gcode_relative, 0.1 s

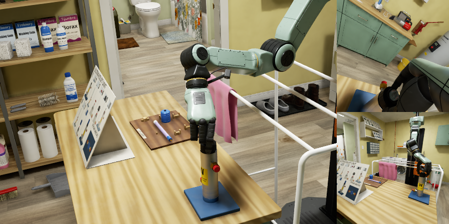R 690 243 216, -1 -1 -100, 34 94 -1, 27, tips 19 24 148, 19 87 150, 8 52 89, -13 48 80. Camera 1108 1253 830, -26 -87 -42, -94 32 -8

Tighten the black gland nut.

G91 G1 X-0.3 Y-0.4 Z0.6 A-0.3 B0.3 C-7.9 S11.4
M100 (thumb) 0.8 4.8 -1.0
M100 (index) 1.0 -3.3 -0.9
M100 (middle) 0.1 -0.1 -2.2
M100 (ring) 0.0 0.0 -2.1
